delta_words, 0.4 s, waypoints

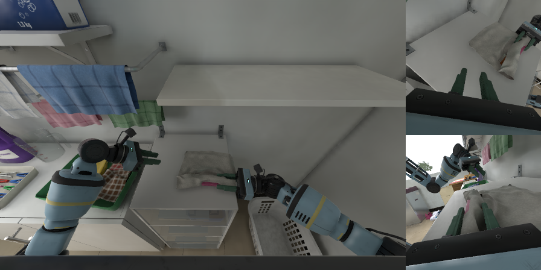R 68 505 270, -100 0 9, 9 0 100, 37. L -193 450 342, 66 66 35, 47 0 -88, 29. Base. Head 0 43. Camera 1398, 0 68 73, 100 0 0

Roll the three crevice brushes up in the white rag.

R up 9 away 3 tipnear 12 tipleft 1 close 10 B500500500 E499500
